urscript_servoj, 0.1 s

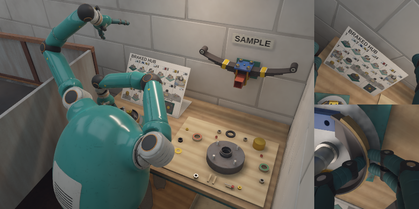R joints 133 -10 -81 75 -77 80 158, 235 268 95, 12 -2 -99, -68 73 -10, 1, tips 0 -9 145, 12 8 146, -12 9 147. L joints 143 99 -64 116 -90 106 2, 410 352 508, 76 21 -61, 54 -72 43, 126, tips 0 75 145, 12 -74 147, -12 -74 147. Torso joints 449. Base. Camera -410 -679 1010, 58 54 -61, 66 -75 -4
servoj([2.3205, -0.1792, -1.4212, 1.3031, -1.3453, 1.3943, 2.7501]) # right
rq_move(254) # right
set_thumb([0.000, -0.009, 0.145]) # right
set_index([0.012, 0.008, 0.146]) # right
set_middle([-0.012, 0.009, 0.147]) # right
servoj([2.4959, 1.7227, -1.1226, 2.0235, -1.5738, 1.8475, 0.0301]) # left
rq_move(0) # left
set_thumb([0.000, 0.075, 0.145]) # left
set_index([0.012, -0.074, 0.147]) # left
set_middle([-0.012, -0.074, 0.147]) # left
set_torso([0.449])
set_base([0.000, 0.000, 0.0000])

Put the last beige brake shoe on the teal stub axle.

servoj([2.3114, -0.1854, -1.4332, 1.3049, -1.3544, 1.3831, 2.7473]) # right
rq_move(255) # right
set_thumb([0.000, 0.005, 0.138]) # right
set_index([0.012, -0.003, 0.142]) # right
set_middle([-0.012, -0.003, 0.142]) # right
set_base([0.000, 0.000, -0.0001])
